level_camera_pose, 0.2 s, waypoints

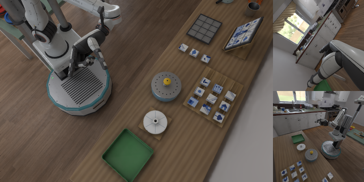R -237 684 408, 13 17 -98, -98 18 -10, 97, tips 21 -16 175, 22 143 178, 9 62 112, -15 57 101, -31 54 93. Camera 1092, -3 91 41, 100 3 0
R441671352513517402402518490097t500500500i500500500m500500500r500500500l500500500

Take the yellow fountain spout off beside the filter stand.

R441671352513517402402518490098i500501500m500499494r501500493l501502491
